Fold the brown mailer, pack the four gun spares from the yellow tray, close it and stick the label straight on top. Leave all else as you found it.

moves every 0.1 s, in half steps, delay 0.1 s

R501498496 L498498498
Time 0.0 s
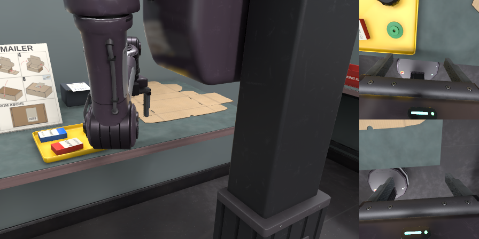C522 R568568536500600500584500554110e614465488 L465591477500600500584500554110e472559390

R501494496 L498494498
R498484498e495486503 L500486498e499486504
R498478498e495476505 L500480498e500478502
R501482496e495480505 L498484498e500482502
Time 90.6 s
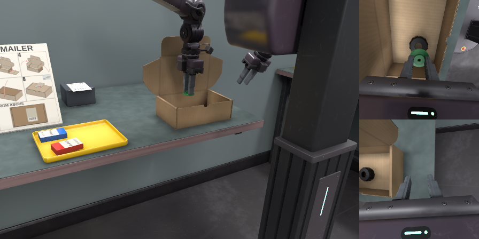C522 R569581564460589524578519559034e667491539 L513584531500600500551500414023e463487485

L499588497
L497564498502500501513
L499532497
L500508496
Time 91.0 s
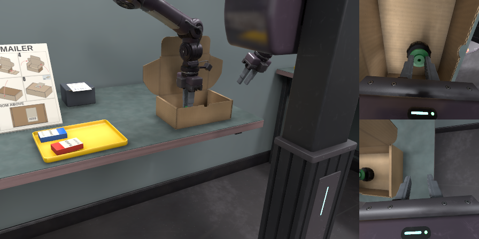C522 R569581564460589524578519559034e667491539 L513601532500600500551500414023e466497486

hold
L499500497
hold
hold
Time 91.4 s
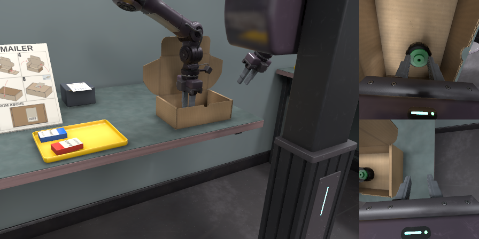C522 R569581564460589524578519559034e667491539 L513602532500600500551500414036e466497486

hold
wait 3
L498498496
hold
hold
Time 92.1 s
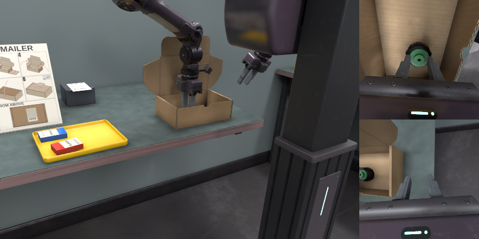C522 R569581564460589524578519559034e667491539 L512602531500600500551500414036e466497486

hold
L501454498e495472501
L496412495500498500533e481446493
L475410480500496500500
L451432457500494500537
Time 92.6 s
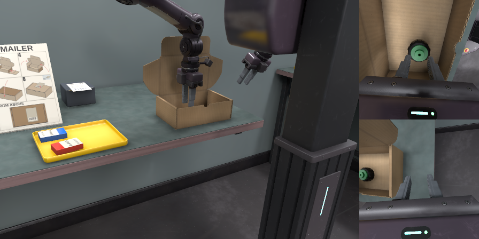C522 R569581564460589524578519559034e667491539 L512593532500600500551500414036e464491485

L426464440500484500500
L409492427498478499500
L403506421498484499500
L404510419500492500500e451492399
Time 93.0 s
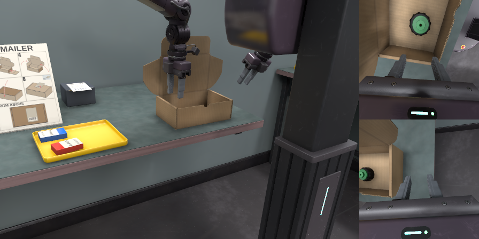C522 R569581564460589524578519559034e667491539 L497584520500600500560500420061e451486470

L405512420500494500500e461488398
L405512420
L405510420
L405510420
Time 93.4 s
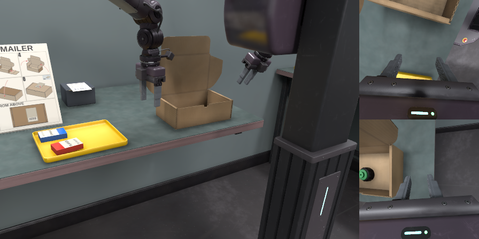C522 R569581564460589524578519559034e667491539 L476587503500600500564500423073e441485446

L404512422
L403512424
L404512422
L405512420
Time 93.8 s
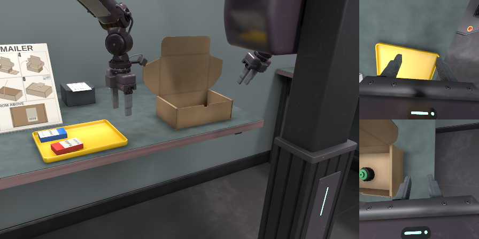C522 R569580564460589524578519559034e667491539 L455589486501600500564500423073e440485422

L407512421
L406512423
L405510425
L412510429
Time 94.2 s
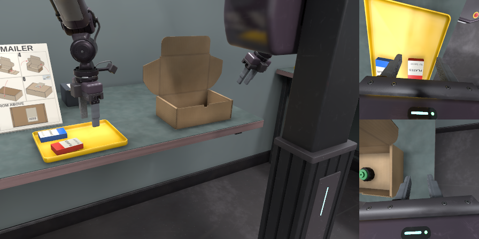C522 R569580564460589524578519559034e667491539 L434592468501600500564500423073e444485405

L448506455
L483500485
L500496500
hold
